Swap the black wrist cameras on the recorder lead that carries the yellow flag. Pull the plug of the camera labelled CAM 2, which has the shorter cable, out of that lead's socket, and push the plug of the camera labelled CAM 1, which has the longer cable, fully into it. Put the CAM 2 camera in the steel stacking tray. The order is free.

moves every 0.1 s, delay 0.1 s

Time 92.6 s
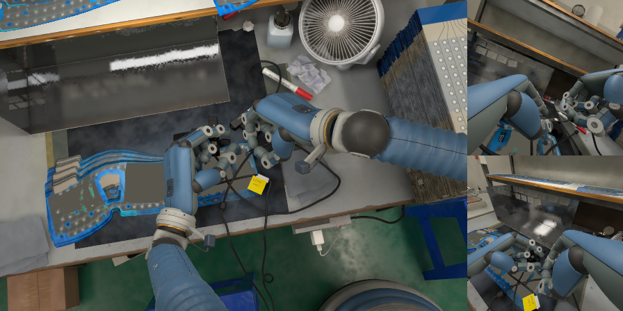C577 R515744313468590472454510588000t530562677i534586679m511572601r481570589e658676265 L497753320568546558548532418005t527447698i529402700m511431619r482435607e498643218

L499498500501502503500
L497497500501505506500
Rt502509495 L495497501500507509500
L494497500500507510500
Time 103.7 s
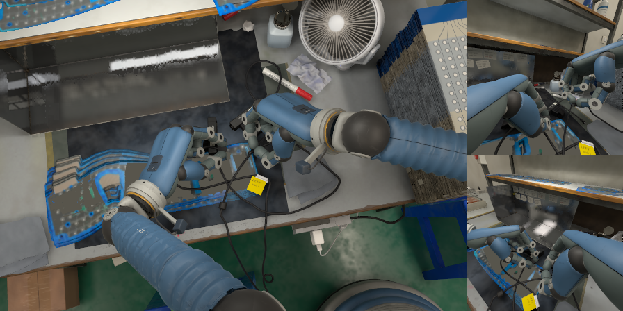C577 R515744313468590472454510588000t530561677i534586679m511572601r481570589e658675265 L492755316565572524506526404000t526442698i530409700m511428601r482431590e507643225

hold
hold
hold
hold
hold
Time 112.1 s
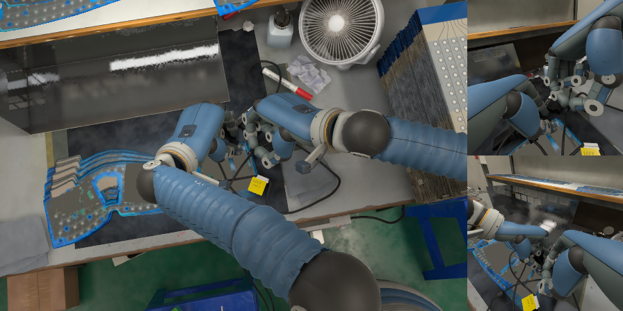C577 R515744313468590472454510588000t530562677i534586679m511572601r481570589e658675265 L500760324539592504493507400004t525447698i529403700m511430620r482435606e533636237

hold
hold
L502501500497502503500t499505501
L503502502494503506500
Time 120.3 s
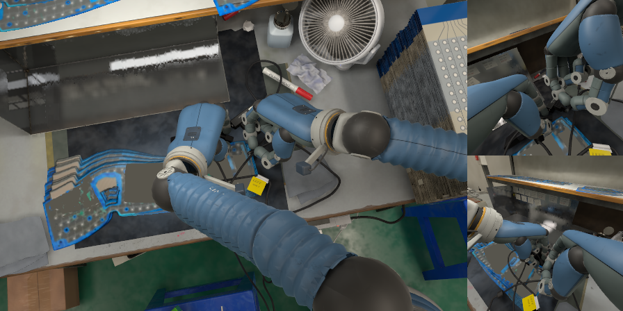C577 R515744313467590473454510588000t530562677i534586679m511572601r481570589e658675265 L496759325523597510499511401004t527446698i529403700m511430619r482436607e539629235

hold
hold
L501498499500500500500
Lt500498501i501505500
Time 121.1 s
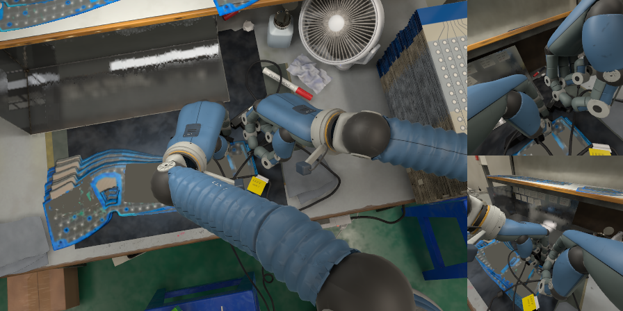C577 R515744313467590473454510588000t530562677i534586679m511572601r481570589e658675265 L496759325523597508499508400000t527445699i530408701m511430619r482436607e540630236

Lt500491497i501509497m500500496r500499496
Lt501489496i502513496m500501495r500500495
Lt500489497m500501495r500500495
Lm500500495r500500495
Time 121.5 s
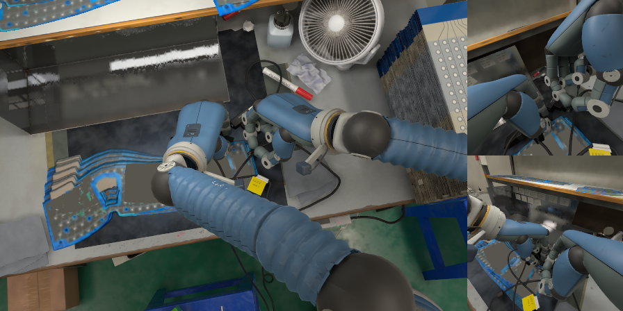C577 R515744313467590473454510588000t530562677i534586679m511572601r481570589e658675265 L496759325523597508499508400000t527443698i530409700m511430615r482435602e540630236

Lm500500495r500500495
Lm500500495r500499496
Lm500500495r500499496
Lm500500495r500499496
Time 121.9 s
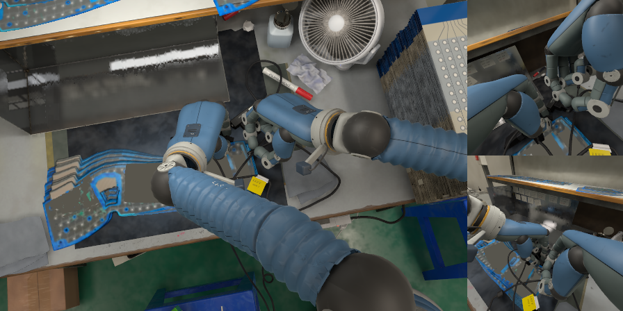C577 R515744313467590473454510588000t530562677i534586679m511572601r481570589e658675265 L496759325523597508499508400000t527442698i530409700m511430609r482435596e540630236

L501493499t501482495i503519494m500499496r500499497
L501484498t502472490i505529489m500498497r500498498
L501477495501499500500t503468488i506533486m500498497r500498498e498493495
L501475491503497500500t503467488i506534486
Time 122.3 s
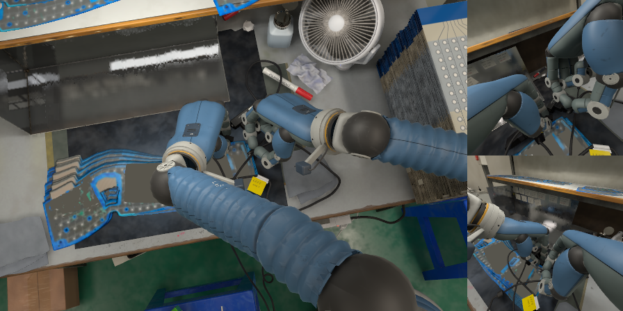C577 R515744313467590473454510588000t530562677i534586679m511572601r481570589e658675265 L496757325523597508499509400000t527441698i530410700m511429604r482433592e541629236

L501476485506493499500m500500498r500499498
L502478478509489498500
L504477473512486498500
L505478468513484498500t509469488
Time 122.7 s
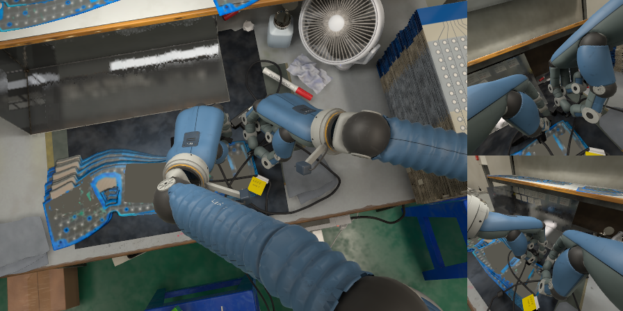C577 R515744313467590473454510588000t530562677i534586679m511572601r481570589e658675265 L496750321523596518508516402000t521440697i533411701m511428602r482431590e541620230

L506477467513484498500
L506479467513484497500t513469488
L506480470512485497500
L507483473511486497500
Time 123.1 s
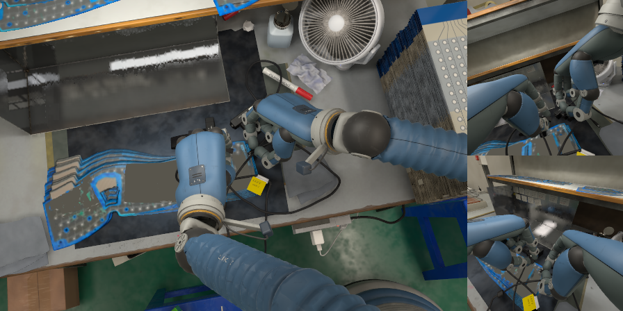C577 R515744313467590473454510588000t530562677i534586679m511572601r481570589e658676265 L496742311519591538527533409000t520439697i534412701m511428602r482431590e542609220

L510487480510488497500t514469488
R502498499 L514492486508490497500
L516495493506492498500
R502498499 L517498497505494499500t515469488
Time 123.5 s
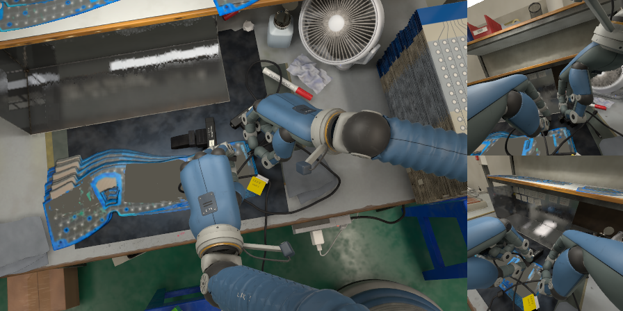C577 R515744313467590473454510588000t530562677i534586679m511572601r481570589e658676265 L499738305514584552542542420000t520439697i534411701m511428602r482431590e546605218

L514498500503496499500
hold
Lt516469488
hold
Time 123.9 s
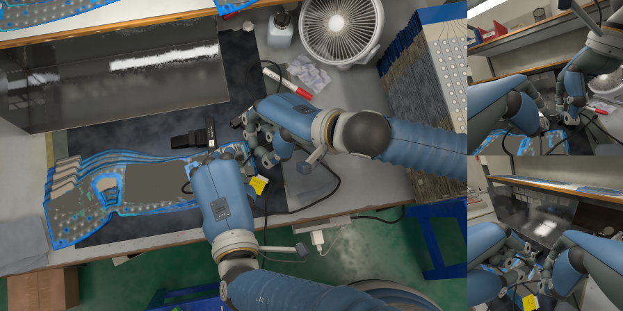C577 R515744313467590473454510588000t530562677i534586679m511572601r481570589e658676265 L503738305511582556546545424000t521439697i534411701m511428602r482431590e551605219

L501498499
L502498499500501500500
hold
hold
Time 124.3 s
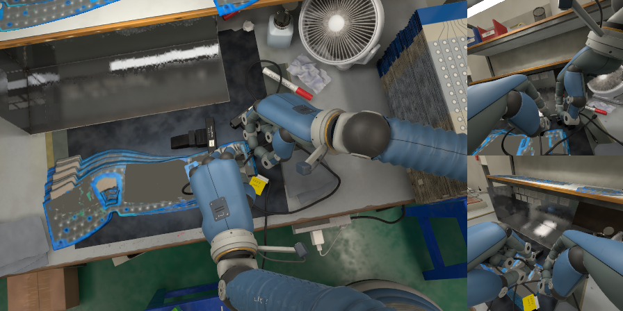C577 R515744313467590473454510588000t530562677i534586679m511572601r481570589e658676265 L503738305512582555546545423000t523440697i534411701m511428602r482431590e550605219

L501498499
Lt515468488
hold
hold
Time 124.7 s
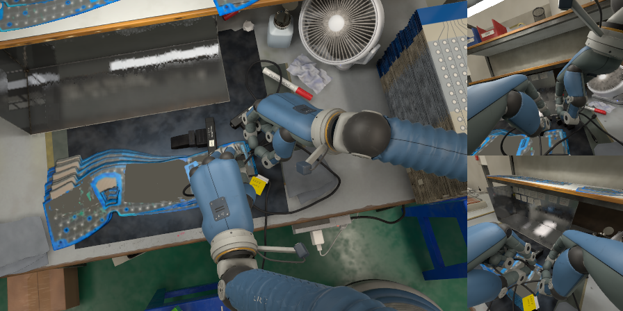C577 R515744313467590473454510588000t530562677i534586679m511572601r481570589e658676265 L503738305513582555546545423000t525440697i534410701m511428602r482431590e550605219

hold
hold
hold
Lt506467487i503533485
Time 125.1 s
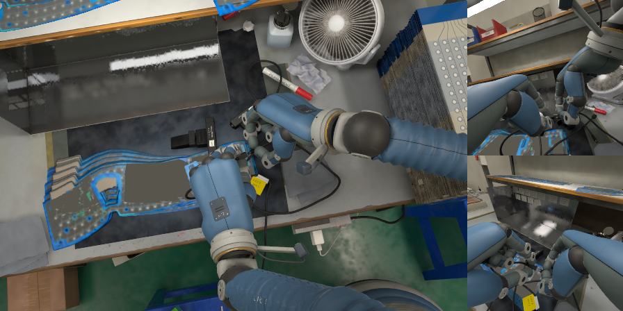C577 R515744313467590473454510588000t530562677i534586679m511572601r481570589e658676265 L503738305513582555546545423000t532441698i533410701m511428602r482431590e550605219

hold
Lt503467487i504532486
hold
Lt499467487i505531487
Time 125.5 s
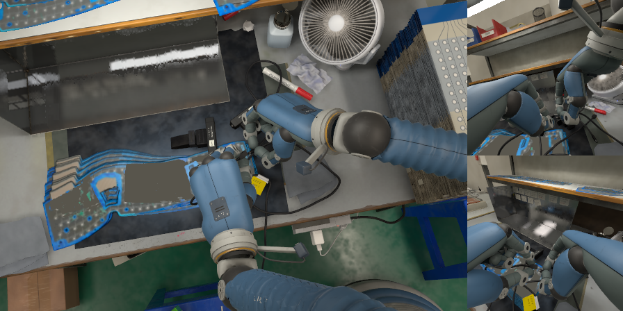C577 R515744313467590473454510588000t530562677i534586679m511572601r481570589e658676265 L503738305513582555546545423000t536441698i532411701m511428602r482431590e550605219

Li503532486
Li499534484
hold
Lt509467487i506532486
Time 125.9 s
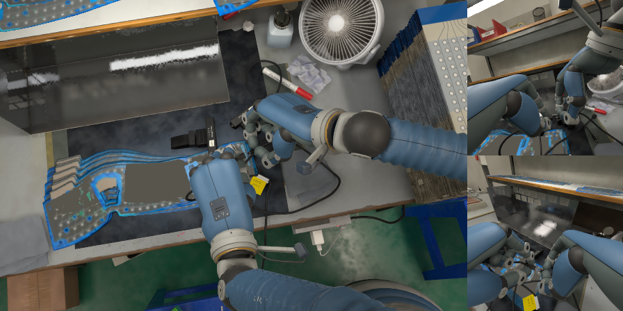C577 R515744313467590473454510588000t530562677i534586679m511572601r481570589e658676265 L503738305512582555546545423000t528441698i530410701m511428602r482431590e550605219

hold
hold
Li501533485
hold
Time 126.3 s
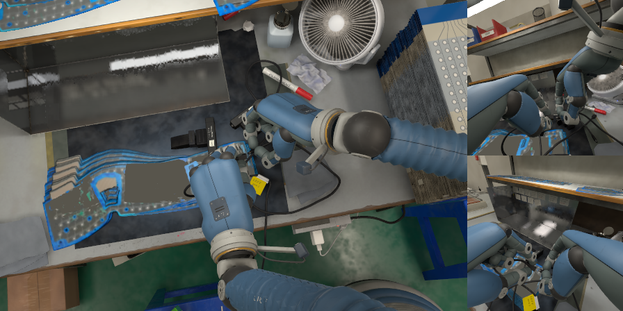C577 R515744313467590473454510588000t530562677i534586679m511572601r481570589e658676265 L503738305513582555546545423000t528441698i536410701m511428602r482431590e550605219

hold
Li506532486
L503498500500499501500
L505498501498499505500
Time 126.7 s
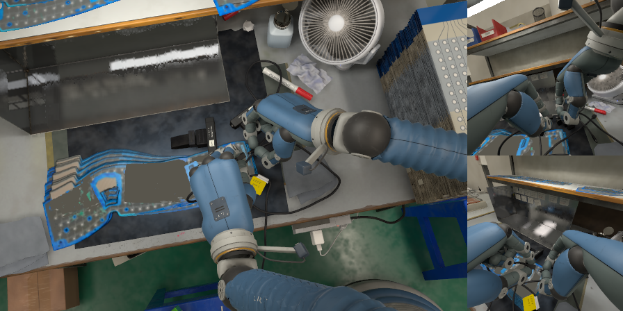C577 R515744313467590473454510588000t530562677i534586679m511572601r481570589e658676265 L503738305512582555546545423000t528441698i530410701m511428602r482431590e550605219

L509499502496498508500
L510498503494498510500
L509498502495498508500t506468488i504533486
L505498501497499505500
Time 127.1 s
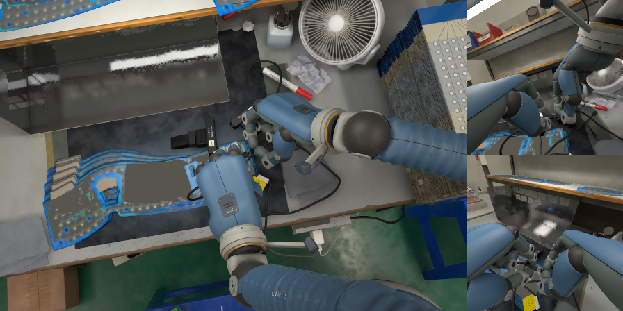C577 R515744313467590473454510588000t530562677i534586679m511572601r481570589e658676265 L504738306505586552543545422000t529441698i532410701m511428602r482431590e558605221

hold
Li499534485
hold
Lt509469488
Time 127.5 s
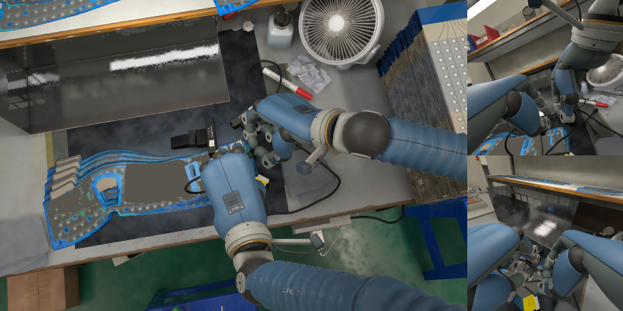C577 R515744313467590473454510588000t530562677i534586679m511572601r481570589e658676265 L505738306502586550543545421000t526440698i532410701m511428602r482431590e564605222

Li506533486
hold
hold
hold
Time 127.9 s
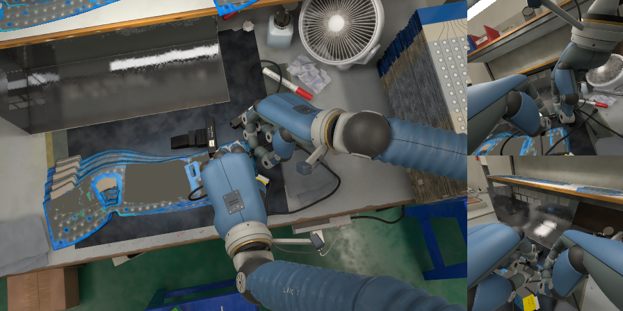C577 R515744313467590473454510588000t530562677i534586679m511572601r481570589e658676265 L505738306502586550543545421000t528440698i530409701m511428602r482431590e564605222

hold
R501497498501501498500
R501496498501503497500
R500495498
hold
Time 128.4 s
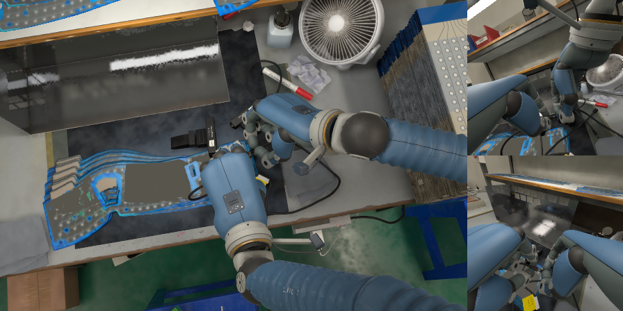C577 R515743313468591474456510589000t530562677i534586679m511572601r481570589e657675265 L505738306502586550543545421000t528440698i530409701m511428602r482431590e564605222

R500496498t502511495i502489494r500499501
Ri502490494
Rt502509496i502491495 L502498499t506468488
R500498498
